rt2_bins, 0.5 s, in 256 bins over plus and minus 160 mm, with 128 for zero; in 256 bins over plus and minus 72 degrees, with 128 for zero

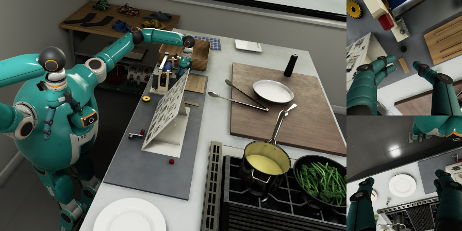R 277 -265 405, 0 0 -100, 0 100 0, 126, tips 0 -75 146, 12 74 147, -12 74 147. L 364 612 158, -1 1 -100, 26 97 0, 36, tips 0 27 145, 12 -26 147, -12 -26 147. Base. Camera 870 -828 1078, -27 73 -62, 90 42 10

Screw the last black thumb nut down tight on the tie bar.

0 128 128 128 128 128 128 0 128 128 128 128 128 128 128 128 128 128 128 106 128 128 189 183 128 128 128 128 128 128 128 128 128 128 128 128
